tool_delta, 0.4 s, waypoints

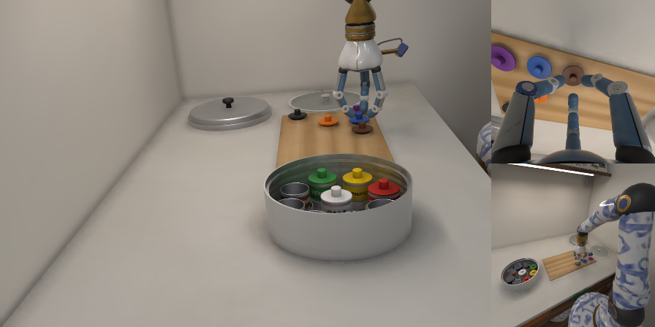R 214 328 1075, 0 100 0, -35 0 -94, 30, tips 0 -23 147, 20 11 146, -20 12 146. Base. Camera 388, -4 37 93, 99 10 0

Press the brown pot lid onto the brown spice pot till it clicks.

R501499511500500500495t500504500i497498500m503498500 B500500500
